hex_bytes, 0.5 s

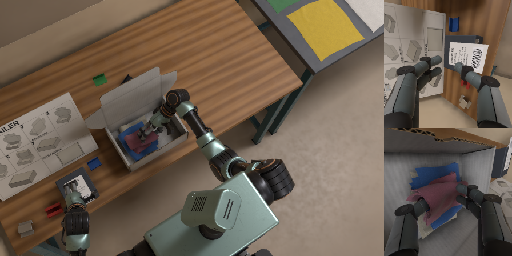R -90 1615 603, -52 74 -43, -64 -67 -38, 28, tips 0 -23 146, 12 22 146, -12 22 147. L -327 1499 352, -23 76 61, 41 65 -64, 22, tips 0 21 145, 12 -19 147, -12 -19 146. Base. Camera 2476, 6 93 37, 100 -6 0

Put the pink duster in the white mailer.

7B8819801800800800C7B800800800800800800800800800800800800800800800D1B800800800800800800800800800800800800
